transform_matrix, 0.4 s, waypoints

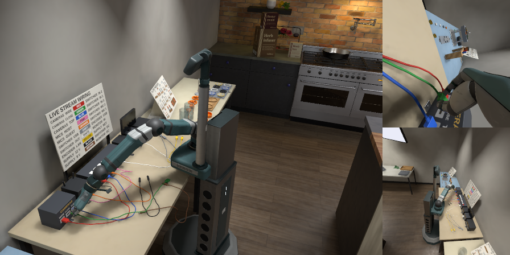R 303 751 921, 50 16 -85, -31 95 0, 7, tips 15 32 124, 15 61 125, 7 45 62. Base. Camera -773 1423 2043, 47 -75 -48, -84 -54 3
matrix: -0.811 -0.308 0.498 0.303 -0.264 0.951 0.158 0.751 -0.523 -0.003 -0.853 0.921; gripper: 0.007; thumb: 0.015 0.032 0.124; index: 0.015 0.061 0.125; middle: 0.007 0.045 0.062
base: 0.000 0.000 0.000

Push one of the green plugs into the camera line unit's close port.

matrix: -0.810 -0.305 0.500 0.309 -0.259 0.952 0.160 0.752 -0.525 0.000 -0.851 0.911; gripper: 0.000; thumb: 0.017 0.043 0.121; index: 0.017 0.050 0.122
base: 0.000 0.000 -0.001
